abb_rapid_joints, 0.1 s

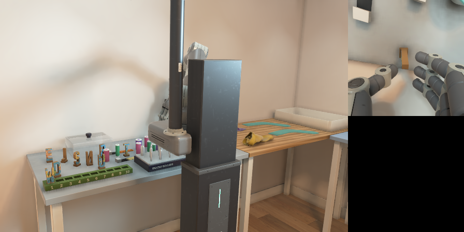R joints 43 54 28 77 -33 59 -135, 685 -253 95, 11 12 -99, -24 97 9, 30, tips 0 -28 176, 30 26 178, 0 26 178, -30 26 178. Torso joints 773. Base. Camera -1005 747 555, 83 -52 -21, -52 -85 2
MoveAbsJ [42.7,53.7,27.9,77.1,-33.2,59.4,-134.6], vmax, fine, tool0;
g_MoveTo 30.2;
Set_thumb [0.0,-27.9,175.9];
Set_index [30.3,25.6,177.7];
Set_middle [0.0,25.6,177.9];
Set_ring [-30.3,25.5,177.7];
Set_torso [773.4];
Set_base [0.0,0.0,0.0];

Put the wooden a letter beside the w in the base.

MoveAbsJ [42.6,54.1,27.8,77.2,-33.2,58.9,-134.6], vmax, fine, tool0;
g_MoveTo 30.3;
Set_thumb [0.0,-28.0,175.7];
Set_index [30.3,25.5,177.8];
Set_middle [0.0,25.9,178.6];
Set_ring [-30.3,25.5,177.8];
